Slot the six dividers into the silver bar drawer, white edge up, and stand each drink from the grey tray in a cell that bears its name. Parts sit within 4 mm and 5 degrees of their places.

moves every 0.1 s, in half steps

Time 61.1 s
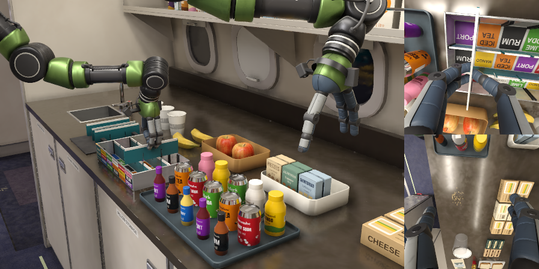C519 R559568444500600500576500565126t500425646i512574647m488574647e488493464 L460616568504600493447508584000t500506644i512493646m488493646e380549556

L496508501
L496510501
L498512500
L498514500
L498514500
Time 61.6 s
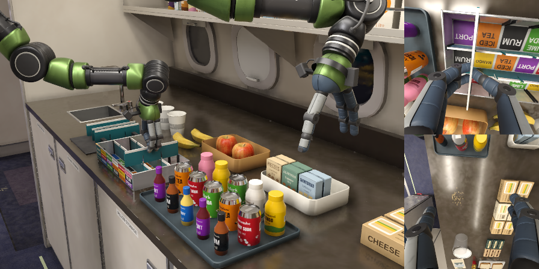C519 R559568444500600500576500565126t500425646i512574647m488574647e488493464 L460619568504600493447508584000t500506644i512493646m488493646e381549556

L496510499
hold
hold
hold
hold
L498500502
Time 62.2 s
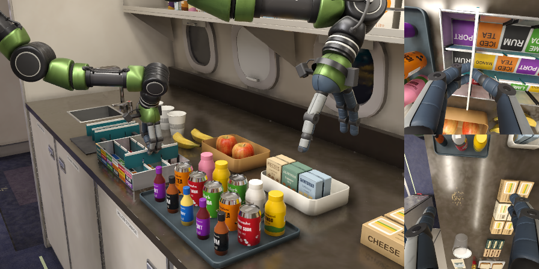C519 R559568444500600500576500565126t500425646i512574647m488574647e488493464 L460620568504600493447508585000t500506644i512493646m488493646e381549556

L498502502t500475485i500524486
L498508502
L498516502
L496528499
L496538499
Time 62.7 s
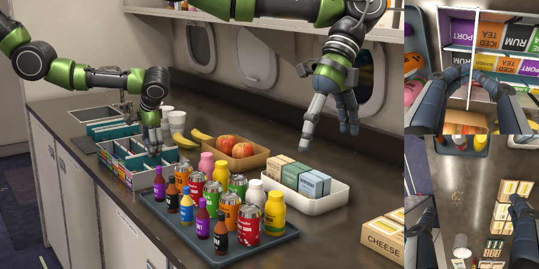C519 R559568444500600500576500565126t500425646i512574647m488574647e488493464 L460624568504600493447508584000t500506644i512493646m488493646e382548556

L496540499
L496538499
L496530499
L496522499
hold
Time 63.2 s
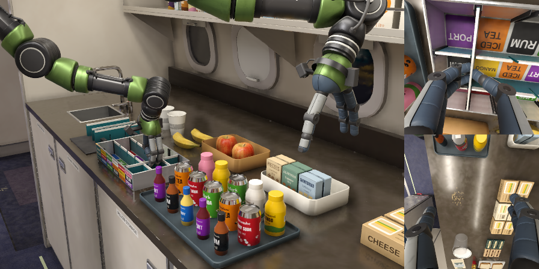C519 R559568444500600500576500565126t500425646i512574647m488574647e488493464 L460630568504600493447508584000t500506644i512493646m488493646e384546556

L496504501
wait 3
Lt500481490i500518490m500518491
L496502499t500493497i500507497m500506497
Lt500501500i500499500m500499500
Lt500502500i500498500m500498500
L496490501t500503500i500497500m500497500
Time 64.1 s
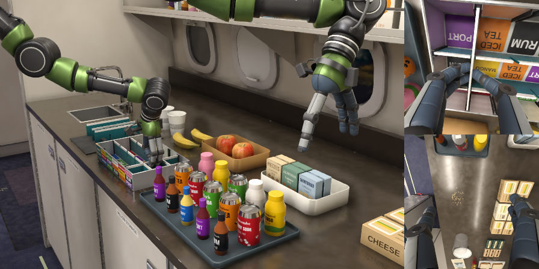C519 R559568444500600500576500565126t500425646i512574647m488574647e488493464 L460631568504600493447508584000t500508645i512491646m488491646e385546556

L496474501
L493446507
L488430515t500502500i500499500
L472426541t500502500i500499500m500499500
L456436571502500500500t500502500i500499500
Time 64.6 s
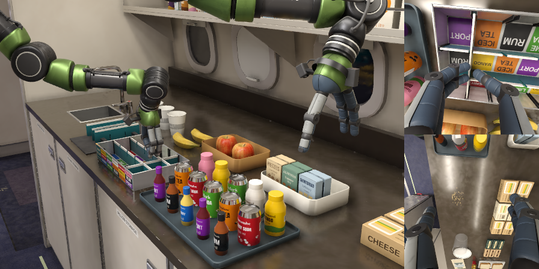C519 R559568444500600500576500565126t500425646i512574647m488574647e488493464 L459622570504600493447508585006t500511645i512489646m488489646e380550557

L442454597i500499500
L434470612504500503500t500501500
L429486620t500501501
L427494621504500503500
L427498623
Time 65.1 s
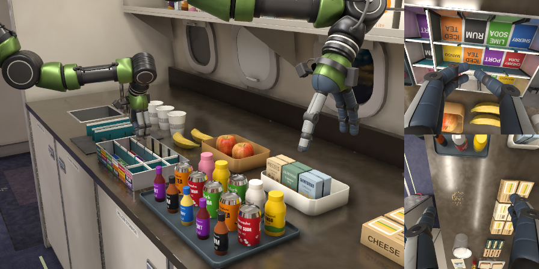C519 R559567444500600500576500565126t500425646i512574647m488574647e488493464 L447616592503600495447506585008t500513645i512488646m488488646e369556564

L429498624504500501500
L429498624504500501500
L427498623504500503500
L427498623504500503500
L427498623504502503500
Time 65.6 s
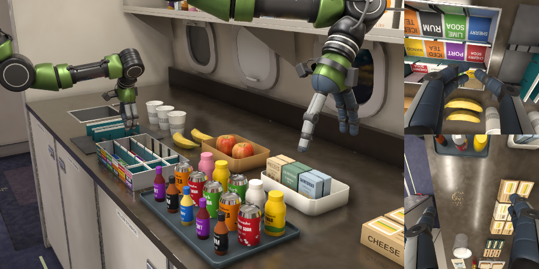C519 R559568444500600500576500565126t500425646i512574647m488574647e488493463 L435616614502600496447504585008t500513646i512488646m488488646e361559571

L429500622
L429498622504500501500
L431498620504500501500
L432498614506500503500
L442498599
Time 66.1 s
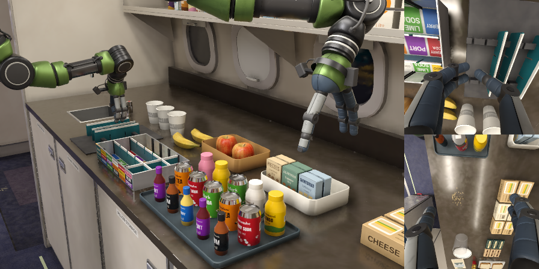C519 R559568444500600500576500565126t500425646i512574647m488574647e488493463 L421616639501600498448502585008t500513646i512488646m488488646e356560578

L451500580
L466500554
L477500535
L487498518
hold
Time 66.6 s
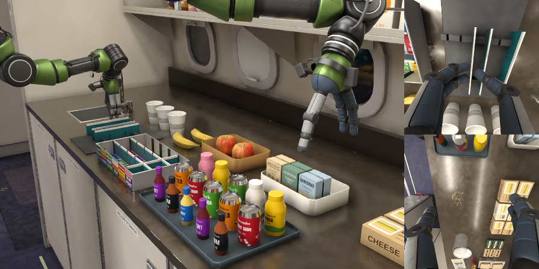C519 R559567444500600500576500565126t500425646i512574647m488574647e488493463 L413616653500600500448500585008t500513646i512488646m488488646e355559582

hold
hold
L503504505
L511512508
L515534510
L515554510
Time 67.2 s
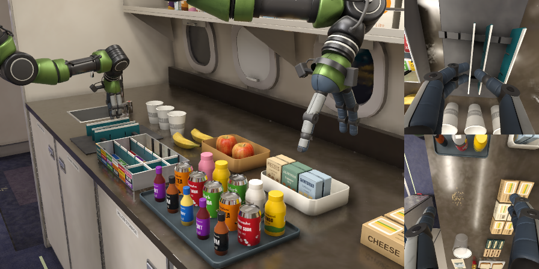C519 R559567444500600500576500565126t500425646i512574647m488574647e488493463 L414617654500600500448500585008t500513646i512488646m488488646e357558584

L507566505
L504562503
L498548500
L496532499
L496516499
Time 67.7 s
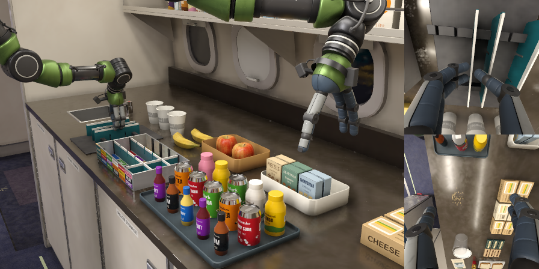C519 R559568444500600500576500565126t500425646i512574647m488574647e488493463 L416629655500600500448500585008t500513646i512488646m488488646e359556586

hold
hold
hold
Lt500495500i500504501m500503501
Lm500504501
Lt500494500i500505500m500504500
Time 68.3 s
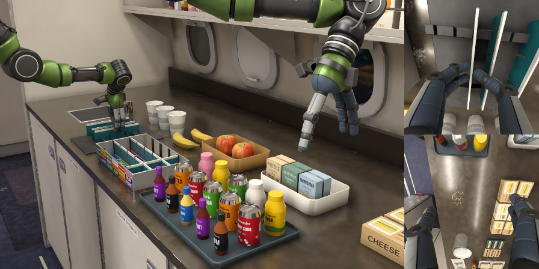C519 R559568444500600500576500565126t500425646i512574647m488574647e488493463 L416630655500600500448500585003t500510646i512490647m488490647e360556586

L498498500500498500500t500495500i500506500m500506500
Lt500494497i500506497m500505498
Lt500483490i500514493m500513493
Lt500474483i500521488m500521488
Lt500473482i500522488m500522488
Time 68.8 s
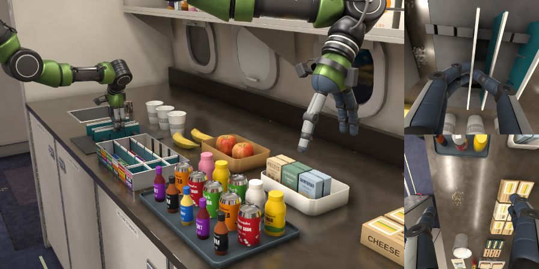C519 R559568444500600500576500565126t500425646i512574647m488574647e488493463 L416630655500600500447500585000t500507645i512493647m488493646e360556586

L496496501i500523487m500522488
L496486501
L496470501
L496444499
L496424497
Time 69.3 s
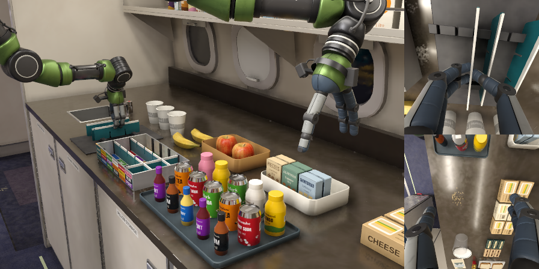C519 R559568444500600500576500565126t500425646i512574647m488574647e488493463 L416626655500600500447500585000t500506644i512493646m488493646e359556585

L504416482
L516420460
L532438428498500498500
L546458401496500497500
L555478380494500497500
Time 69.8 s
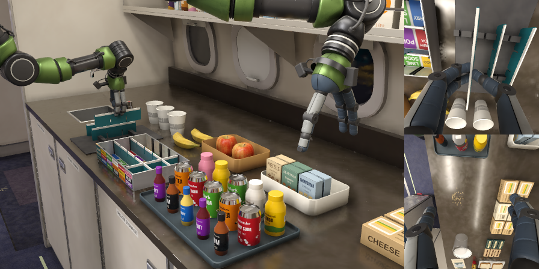C519 R559567444500600500576500565126t500425646i512574647m488574647e488493463 L421612646501600500447501585000t500506644i512493646m488493646e359558581

L558490373494500497500
L560496369494500497500
L560498369494500497500
L558500369494500497500
L558500371495500495500
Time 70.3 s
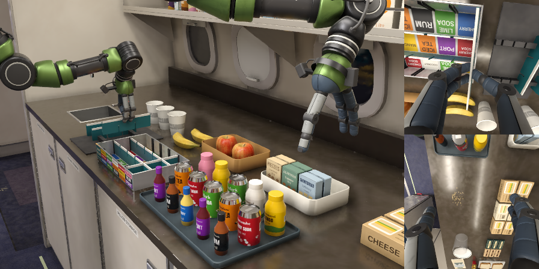C519 R559568444500600500576500565126t500425646i512574647m488574647e488493463 L433611620502600497447504585000t500506644i512493646m488493646e361559572

L560500371493500495500
L560502369
L560504371492500497500
L557508377
L549514394494500497500
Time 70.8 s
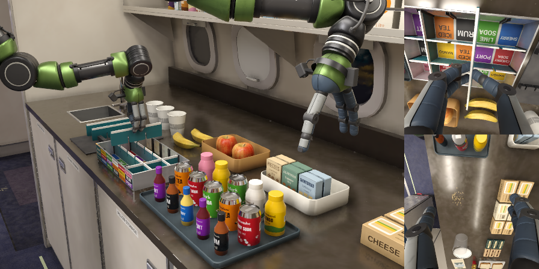C519 R559568444500600500576500565126t500425646i512574647m488574647e488493464 L446612594505600493447509584000t500506644i512493646m488493646e367557565

L538516414t500475485m500523488
L524518443496500497500
L511516465
L504510484
hold
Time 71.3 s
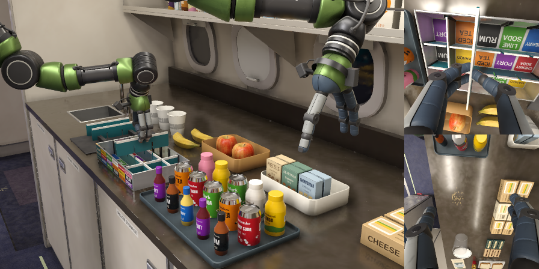C519 R559568444500600500576500565126t500425646i512574647m488574647e488493464 L451615581506599491447510584000t500506644i512493646m488493646e371555561

hold
hold
L498502502
L498506502498500498500
L498508502
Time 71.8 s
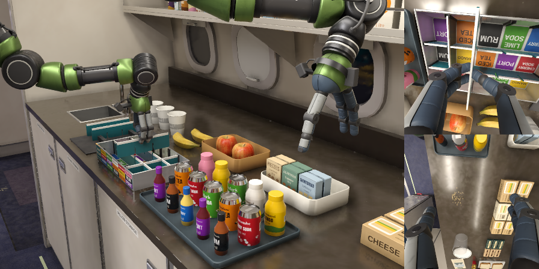C519 R559568444500600500576500565126t500425646i512574647m488574647e488493464 L452616581506599490447511584000t500506644i512493646m488493646e371555561

L496510501
L496512501
L496514499
L496516499
L498514500
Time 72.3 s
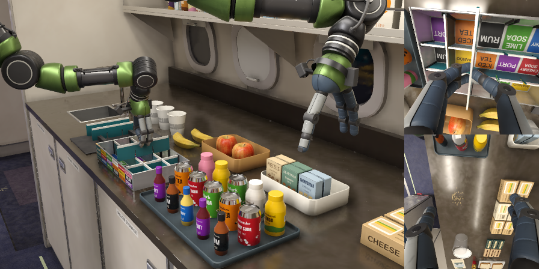C519 R559568444500600500576500565126t500425646i512574647m488574647e488493464 L452619581507599490447512584000t500506644i512493646m488493646e371555561

L496510499
hold
hold
hold
hold
hold
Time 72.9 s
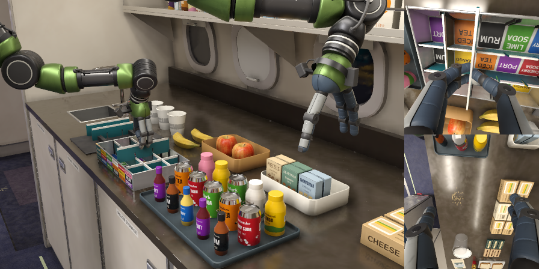C519 R559568444500600500576500565126t500425646i512574647m488574647e488493464 L451620581507599490447512584000t500506644i512493646m488493646e371555561

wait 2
L498508502502500500500
L498518502
L498532502
L496540499
L496542499
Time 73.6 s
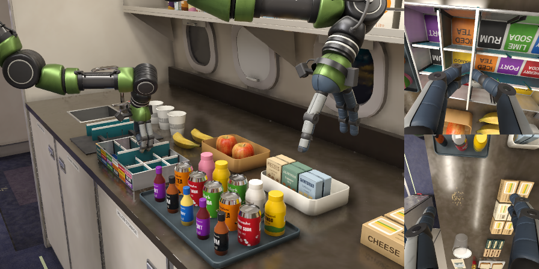C519 R559568444500600500576500565126t500425646i512574647m488574647e488493464 L452624582506599491447511584000t500506644i512493646m488493646e372555561

L496538499
L496530501500500500500
L496522501t500476485i500524486m500523487
hold
hold
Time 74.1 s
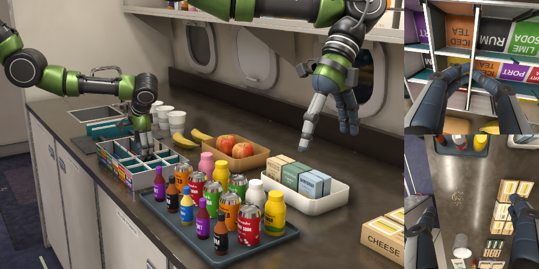C519 R559568444500600500576500565126t500425646i512574647m488574647e488493464 L451631582506599491447511584000t500506644i512493646m488493646e373554562

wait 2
L496502499t500487493i500513494m500512494
Lt500501500i500501500m500501500
L496504499t500501500i500499500m500499500
L496502499t500502500i500497500m500497500
L496490499t500502500i500497500m500497500
L498470502
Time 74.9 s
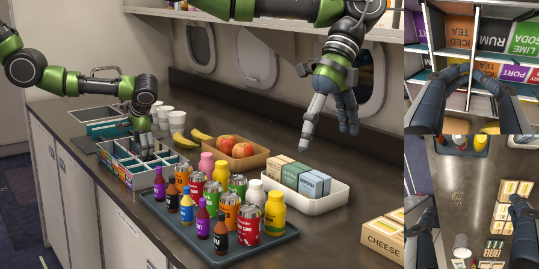C519 R559568444500600500576500565126t500425646i512574647m488574647e488493464 L451631582506599491447511584003t500510645i512490647m488490646e373554562

L493444507
L488426516t500502500i500498500m500499500
L470426544502500500500t500502501m500499500
L454436574504500503500t500502501
L440456603t500502501m500499500
